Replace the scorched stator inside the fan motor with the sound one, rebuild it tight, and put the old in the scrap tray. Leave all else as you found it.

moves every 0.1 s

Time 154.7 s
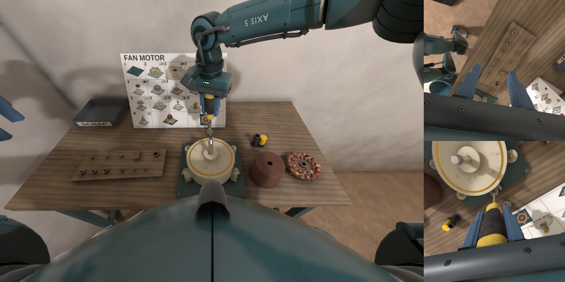C550 R499578346503600500403503525029e559503307 L402552302501600500466500594044e366530246 E500550

R500504500500439501500e506511505
R500504500500439500500
R500504500500439500500
R500504500500439500500
R500504500500439500500
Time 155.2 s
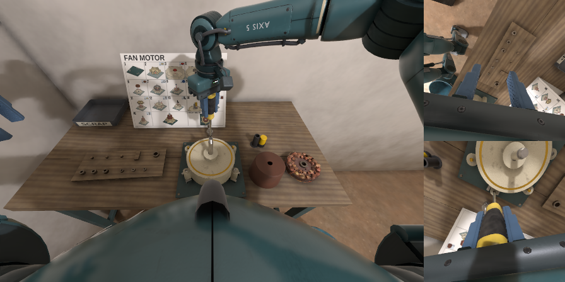C550 R498578346503600500432502426029e562509309 L402552302501600500466500594044e366530246 E500550

R500504500500438500500
R500504500500438500500e504510503
R501504500500439500500e504508502
R501504500500439500500e504510503
R501504501500439500500e504511503
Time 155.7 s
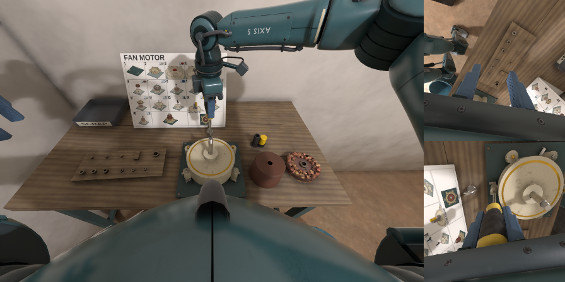C550 R498578345503600501523500403029e564513311 L402552302500600500466500594044e366530246 E500550

R501504501500439500500e503510503
R501504501500439500500e502510503
R501504501500438500500e504509502
R501504501500438500500e503509502
R501504501500443501500e503509502
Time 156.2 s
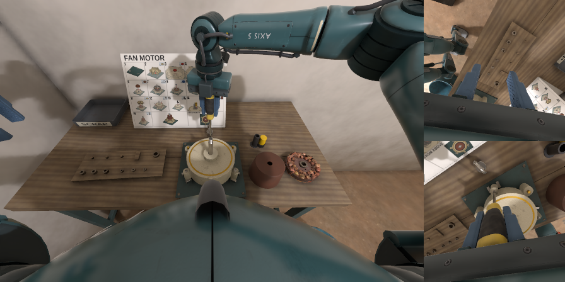C550 R498578345503600500599497486029e565517312 L402552302500600500466500594044e366530246 E500550

R501504501500463500500
R500504501501485500500
hold
hold
R500500501
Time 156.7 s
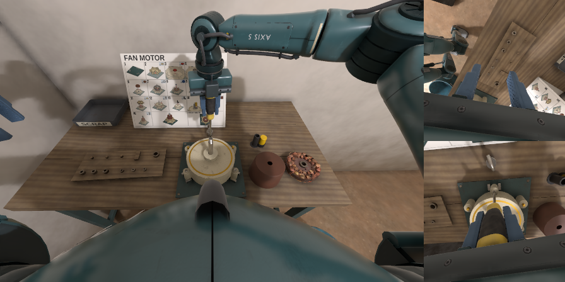C550 R498578345503600500598497518029e565518312 L402552302500600500466500594044e366530246 E500550

R500496501500503500500
R500496501500523500500
R500497500501546500500
R500499500501557500500
R499499500500560500500
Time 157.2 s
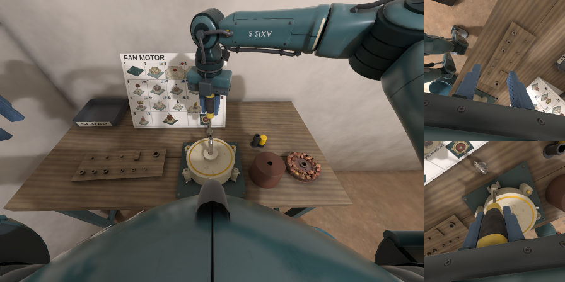C550 R498577345503600501597497475029e565516311 L402552302500600500466500594044e366530246 E500550

R499500501500560500500e497490497
R500500500500560500500
R500499500500560500500
R500500500500560500500
R500500501500560500500
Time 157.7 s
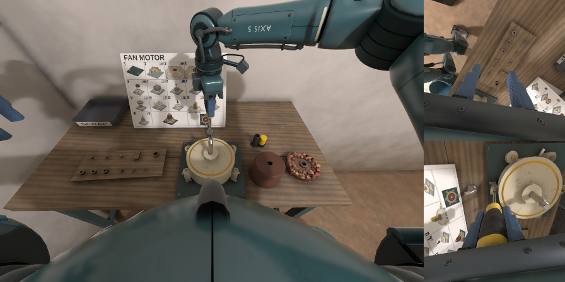C550 R498577345503600500513500401029e563512310 L402552302500600500466500594044e366530246 E500550

R500500501500560500500e496488496
R501500501500560500500
R501499501500560500500
R500500500500560500500
R500500500500560500500
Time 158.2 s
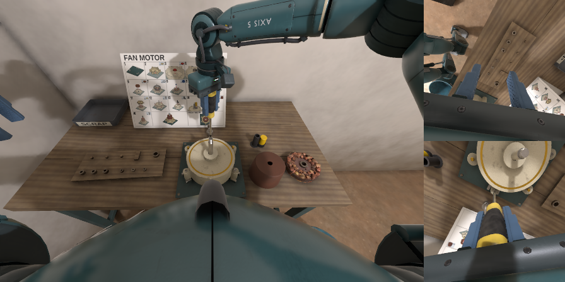C550 R498577346502600500419502442029e561507308 L402552302500600500466500594044e366530246 E500550

R501500499500560500500
R501499500500560500500e493486494
R501500500500560499500
R500499500500560499500
R500499499500560500500
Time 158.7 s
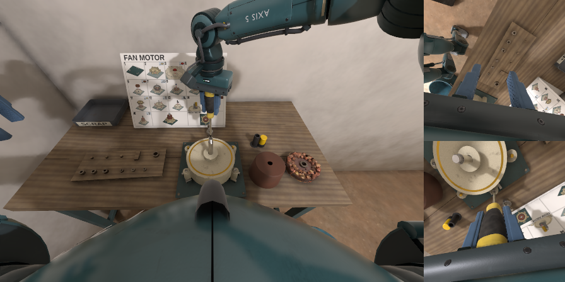C550 R499577346503600500411503545029e558500305 L402552302501600500466500594044e366530246 E500550

R501500499500560500500
R501500499500560500500
R500500500500556500500e496494497
R500502500500536500500
R500504500500514500500
